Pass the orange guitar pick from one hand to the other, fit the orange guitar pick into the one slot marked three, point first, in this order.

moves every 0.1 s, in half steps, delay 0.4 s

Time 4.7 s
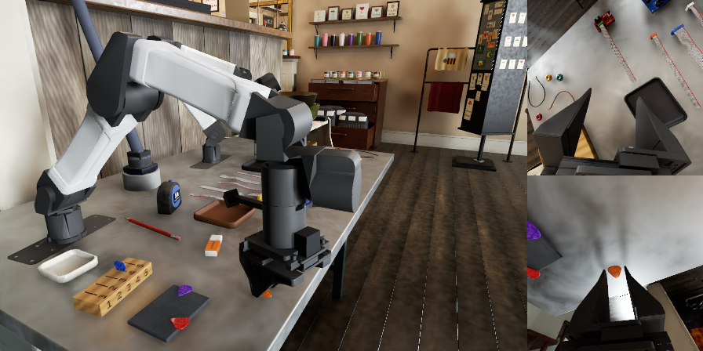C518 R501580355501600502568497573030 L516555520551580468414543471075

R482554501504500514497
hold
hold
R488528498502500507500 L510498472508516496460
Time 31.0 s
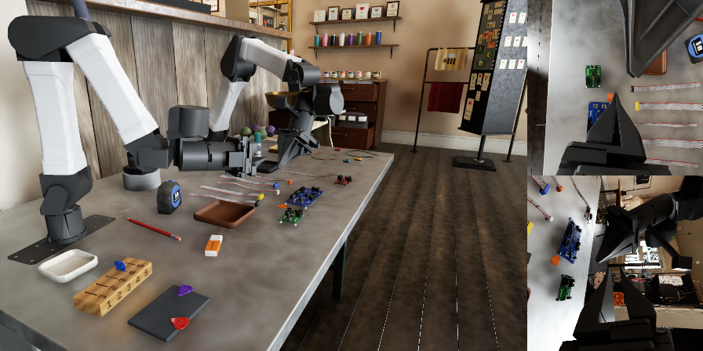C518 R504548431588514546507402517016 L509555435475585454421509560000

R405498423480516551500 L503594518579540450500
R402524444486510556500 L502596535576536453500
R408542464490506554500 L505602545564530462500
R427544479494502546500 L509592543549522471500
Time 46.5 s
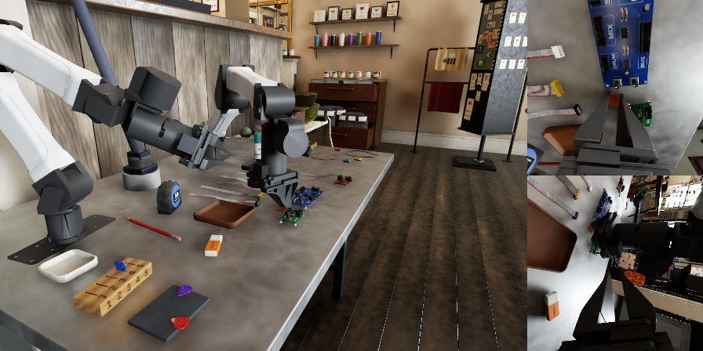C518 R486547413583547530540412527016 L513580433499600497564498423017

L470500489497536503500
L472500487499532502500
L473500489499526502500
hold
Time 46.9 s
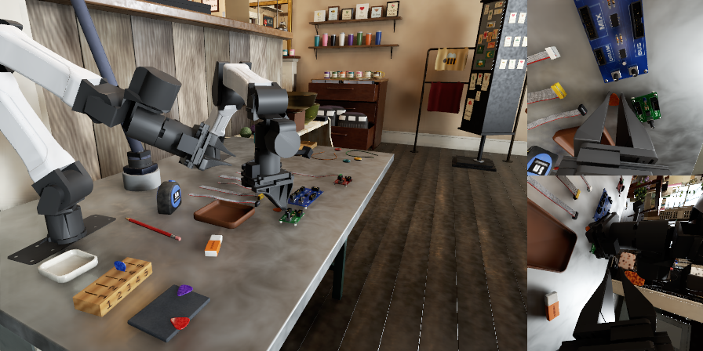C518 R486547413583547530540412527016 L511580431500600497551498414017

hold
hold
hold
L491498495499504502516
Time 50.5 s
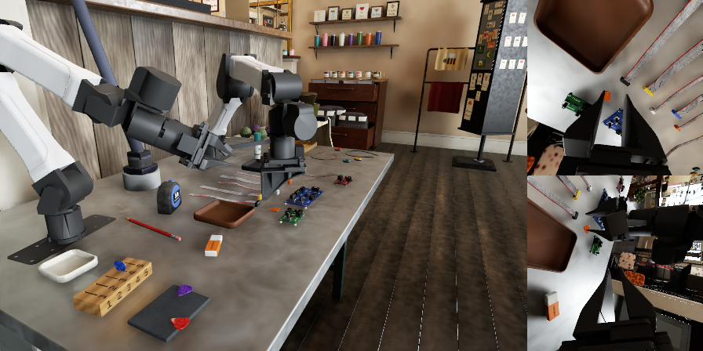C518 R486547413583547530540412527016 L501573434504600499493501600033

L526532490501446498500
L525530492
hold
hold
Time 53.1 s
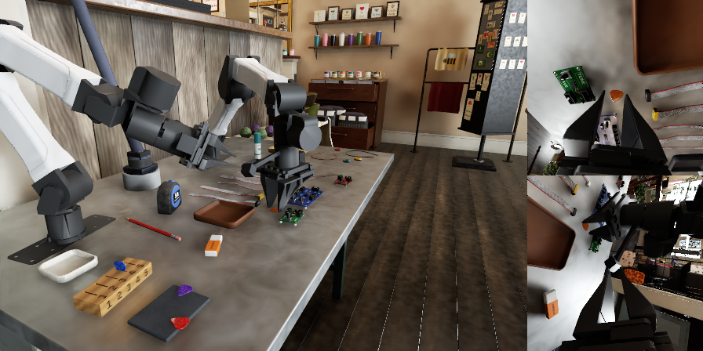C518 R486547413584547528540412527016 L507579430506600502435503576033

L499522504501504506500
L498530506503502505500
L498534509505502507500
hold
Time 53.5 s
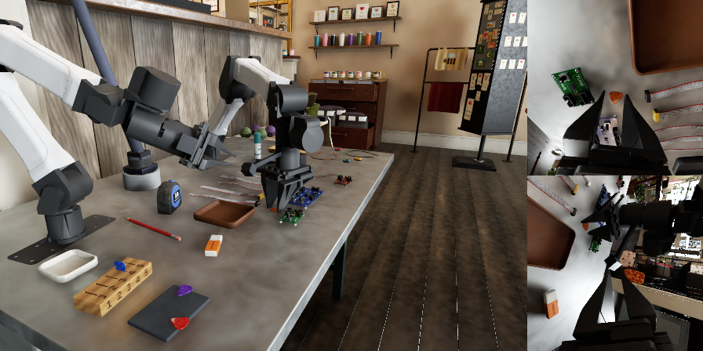C518 R486547413584547528540412527016 L507580430503600500437502578033

L497534510
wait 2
L495534509506500505497
L497536507507500503500
L497536507507500503497
hold
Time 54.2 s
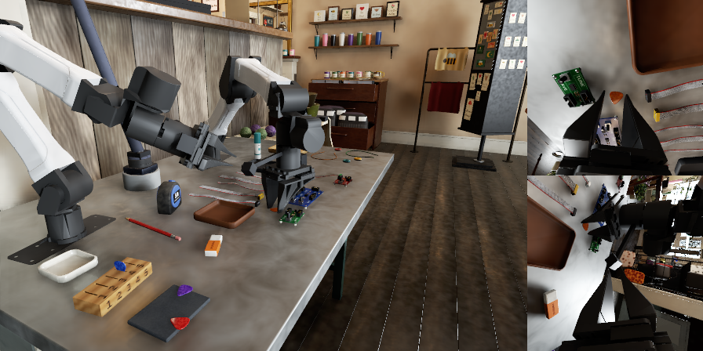C518 R486547413584547528540412527016 L507580430503600499438502578033

L497536507507500503497
hold
L497534507507500503497
hold
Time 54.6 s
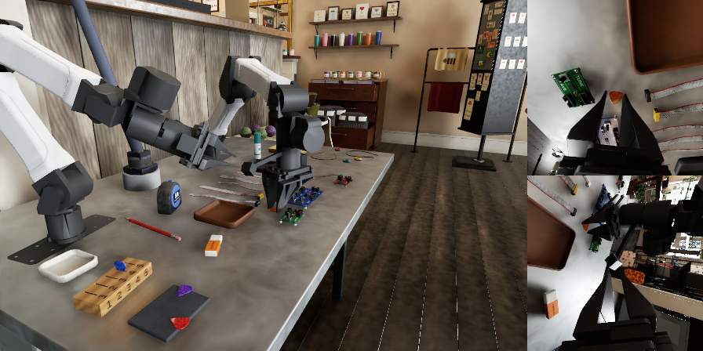C518 R486547413584547528540412527016 L507580430502600499438502578027

hold
L499516504503500503497
L500500500498500499500
L501490498497500497496
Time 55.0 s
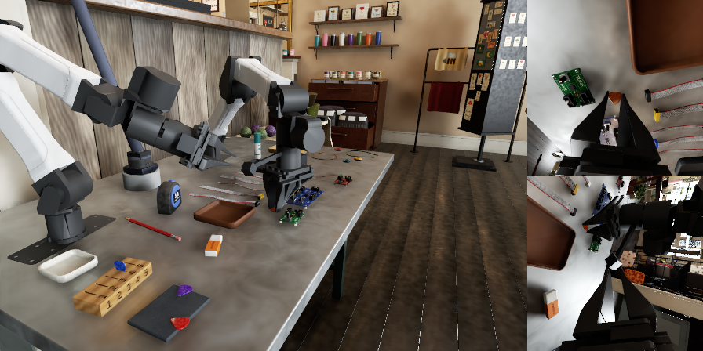C518 R486547413584547528540412527016 L507580430503600499438502578021

L501480496495500496509
L501472496494500495500
L502466494
L502464494494500495509
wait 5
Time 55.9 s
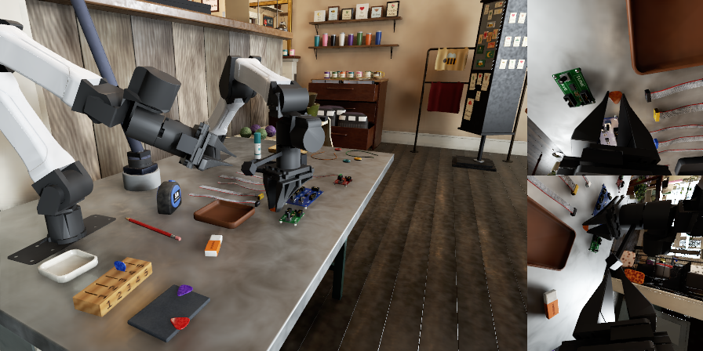C518 R486547413584547528540412527016 L507580430503600499438503578021

R481508485498494496500 L492464488497498500500
R470514461494490488500 L483458476496498505500
R482506427487482474500 L479436447482498509500
R502496402481474459500 L477420420469496513500
R532492415476466453500 L475424416462498518500
R555496444478460451500 L477434427461498523500
R556506481482466462500 L481436441460498524500
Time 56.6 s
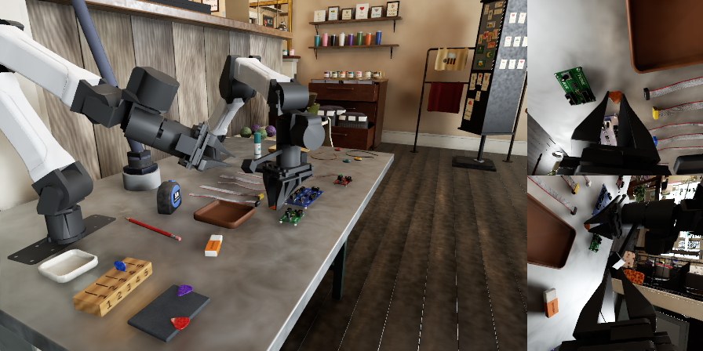C518 R486547410584546528539412527016 L506577429503600498438503578021

R553506504488478470500 L489434447458498523500
R546496514 L489432440450500527500
R537492517 L488428432441502529500
R529492515496496486500 L488426429435506530500
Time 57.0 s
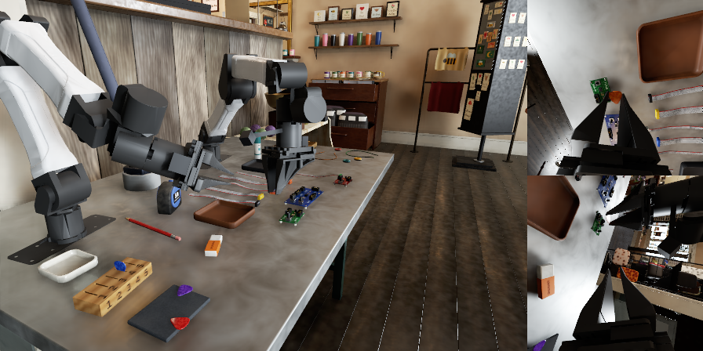C518 R487552397586540531529410534016 L505564419500598481437515577021

R521496509 L482424429432508530500
L482422434434510524500
L482422442441510519500
L487426456449510513500
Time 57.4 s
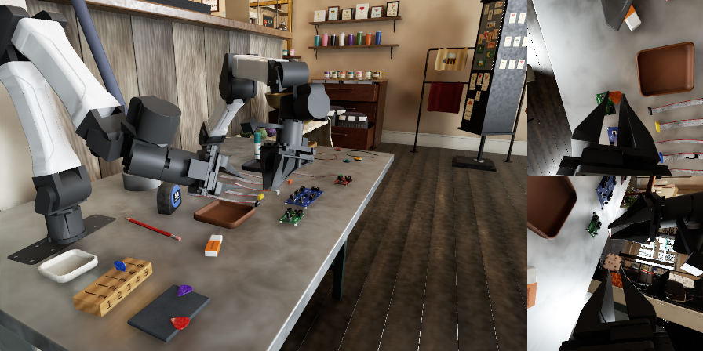C518 R492553399587533537518410539016 L503560413490594467436519574021

L494430467458508510500
hold
L503448487476502504500
hold
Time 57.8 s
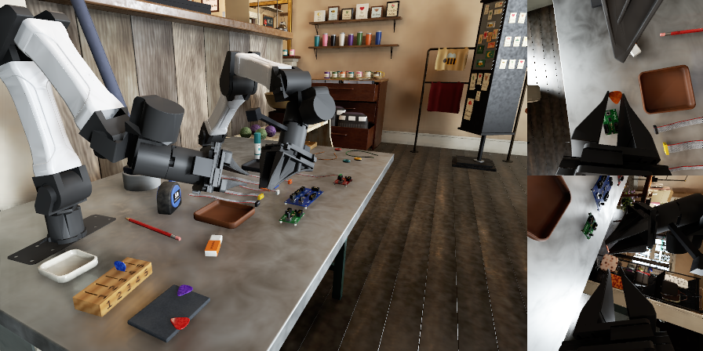C518 R494552400587531537516409539016 L501557406478583449435527571021

hold
R512516504502502501500
R518526509
R524532514504502501500
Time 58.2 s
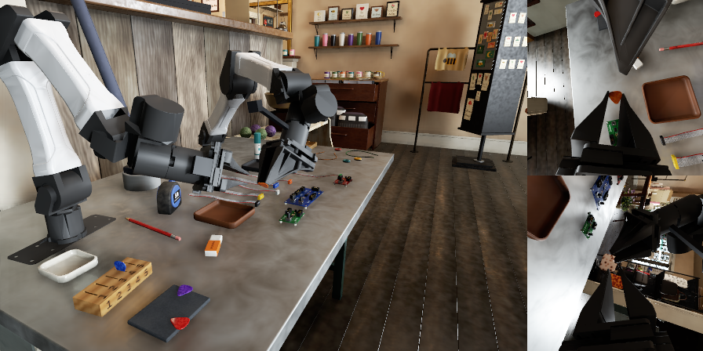C518 R494552400588531537515409539016 L500553403474576440437533570021

R526532516
R526524513504504498500
R521516509
R516510505
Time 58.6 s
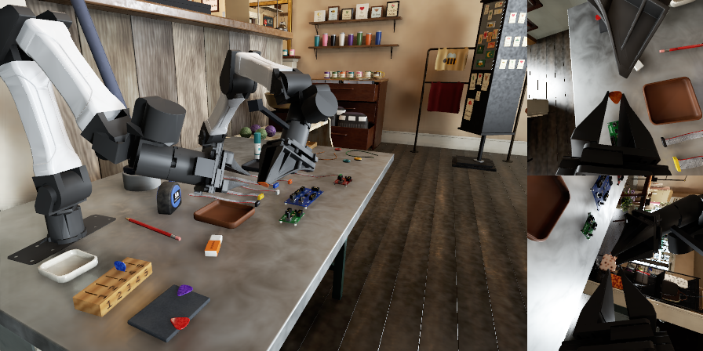C518 R495553400587531537516409539016 L500553403474575439437534569021

R512508504
R507508503501502498500
hold
hold
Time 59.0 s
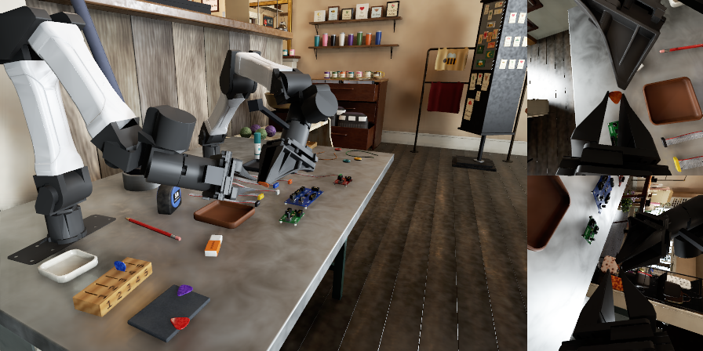C518 R498556402587531538516409538016 L500553403474575439437534569021

hold
R504504498498504496500
R508500493497506495500
R509498495495506493500
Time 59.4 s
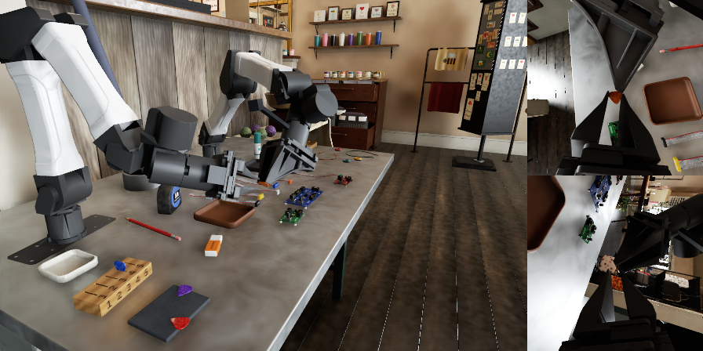C518 R499556403588530538515409538016 L500553403474575439437534569021

R509498495495506493500
hold
hold
hold
hold
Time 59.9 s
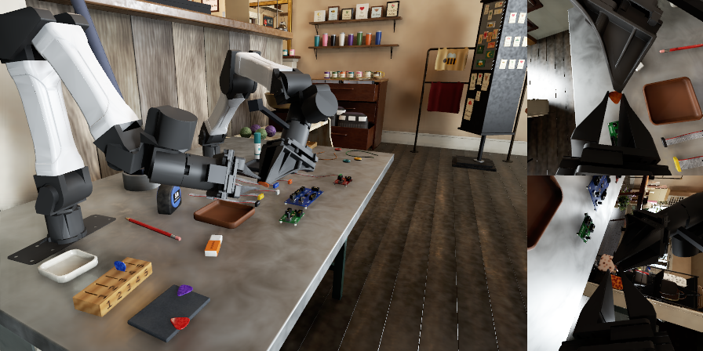C518 R499555402589528537513409538016 L500553403474575439437534569021

R501508506
R502508510
R503510513497502500500
R504512514
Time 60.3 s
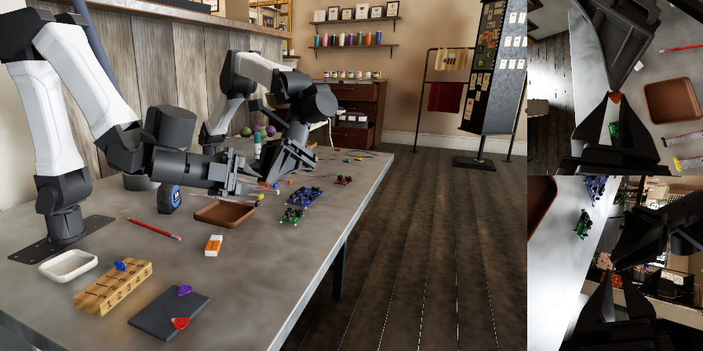C518 R500554402590527535512409539016 L500553403474575439437534569021

R504512514
R505514509497504503500
hold
R502514504
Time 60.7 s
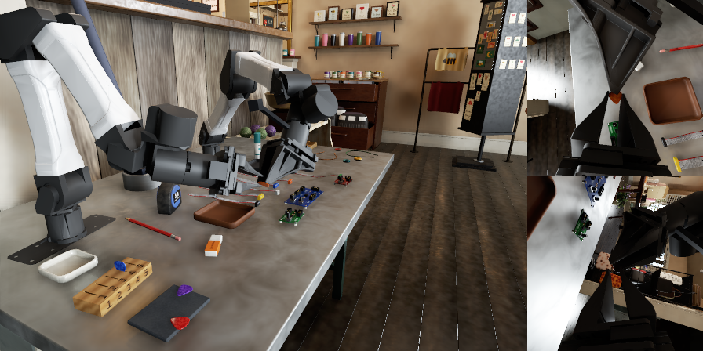C518 R501554402590527535512409540016 L500553403474575439437534569021

R500512503
hold
hold
R500514500
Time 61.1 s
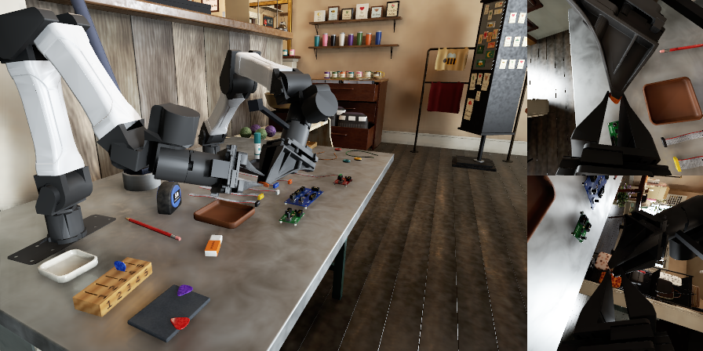C518 R501555404590527534512410541016 L500553403474575439437534569021

R500516500
R500518500500502503500
hold
hold
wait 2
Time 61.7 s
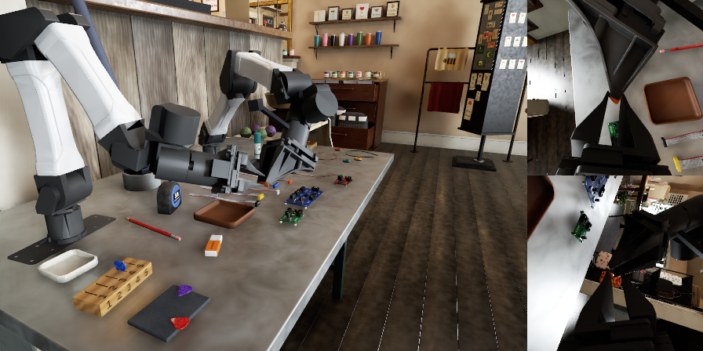C518 R502555404590528534512410541016 L500553403474575439437534569021

R497512500500502503484
hold
L502468501493498499509
hold
hold
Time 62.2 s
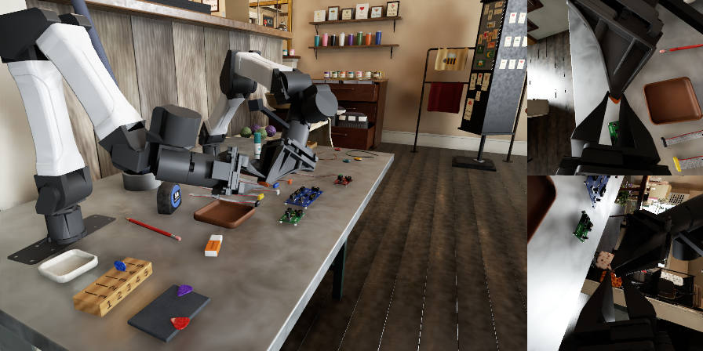C518 R502556404590528533513410541016 L500553403474575439437534569021

hold
hold
hold
L500470503494500501515
R499510502
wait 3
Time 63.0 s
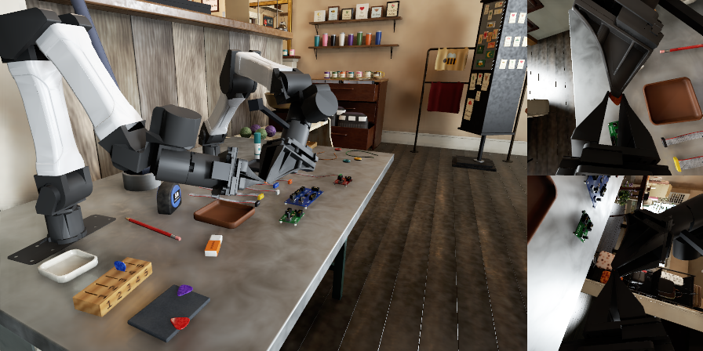C518 R502556404590528533513410541000 L501552403474575439437535569021

hold
L504456511493500499500
L510434532491502498500
R483508496 L520412555494500495500
R453504485497502503500 L532392585499494489500
R435498453485506503500 L535384600503490484500
R428492408462514505500 L528388605505488481500
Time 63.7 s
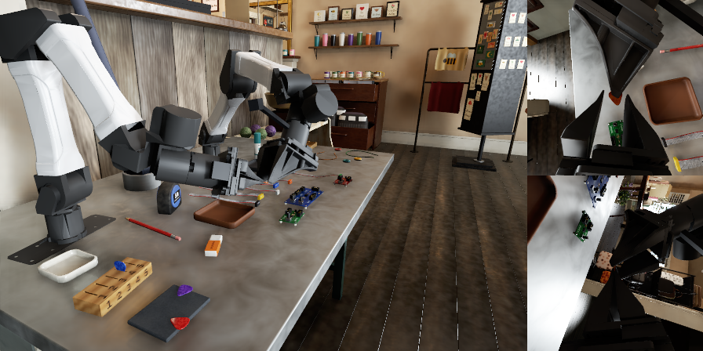C518 R502556404590528533513410541000 L501552403474575439437535569036

R429490371441518509500 L519408595508488481500
R428508357427518518500 L510436577510490485500
R417524358421514531500 L505466558510492488500
R403530365416512540500 L503488541
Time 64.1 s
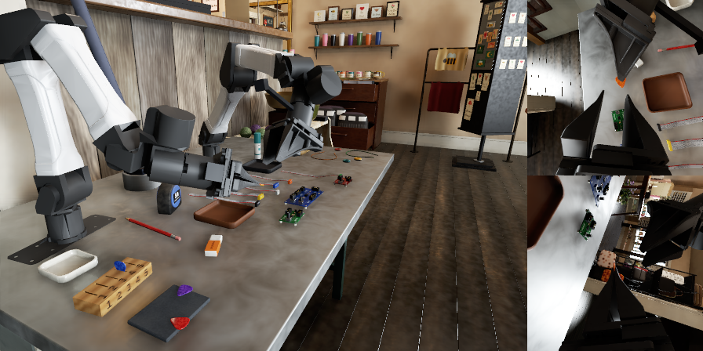C518 R498556401591529530515411542000 L505541410478574436436538567036

R387530376417508546500
R370530385419502553500
R355526396424498559500
R342522409429492563500
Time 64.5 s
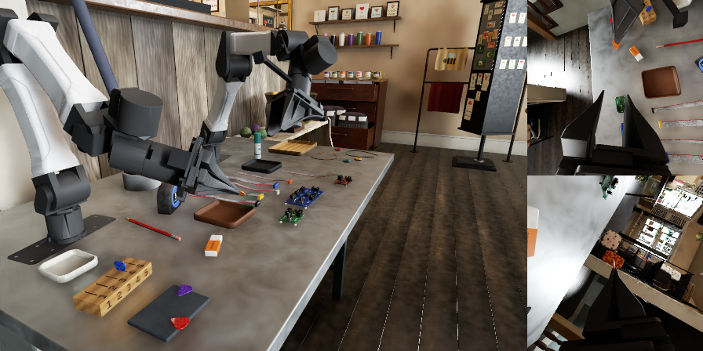C518 R491554382592537511522425563000 L507530419486576436436543564036

R329514426435486568500
R317506447439480569500
R322516469450476568500
R337540492463474565500
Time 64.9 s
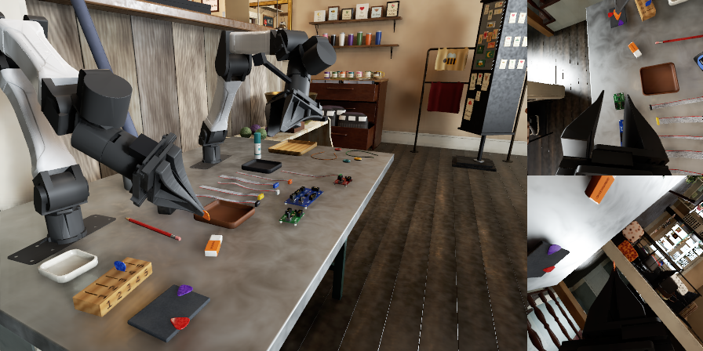C518 R477555367585552491537454581000 L507532420487577438435541564036

R368566507478476556500
R410582510
R442586508496486530500
R464578510
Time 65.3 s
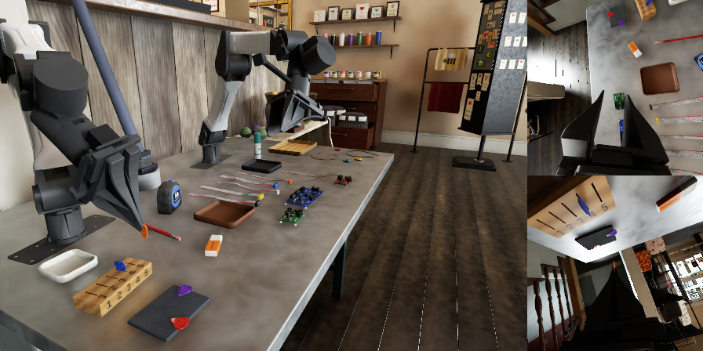C518 R457556357570567477542486590000 L507532420487577438435541564036

R479556504
hold
hold
hold
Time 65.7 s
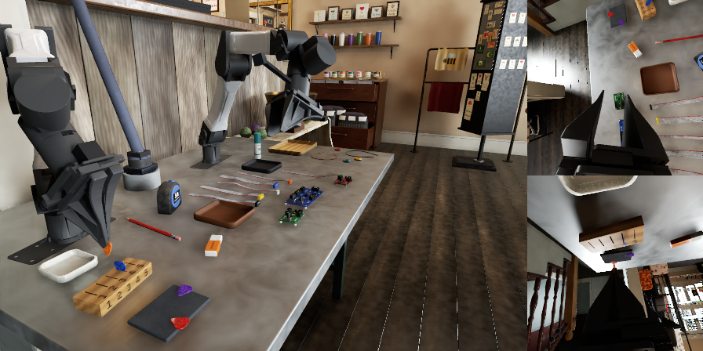C518 R445564358559578478536499593000 L507532420487577438435541564036

hold
R505518497498498499500
R514524498501494498500
R517528498503490497500
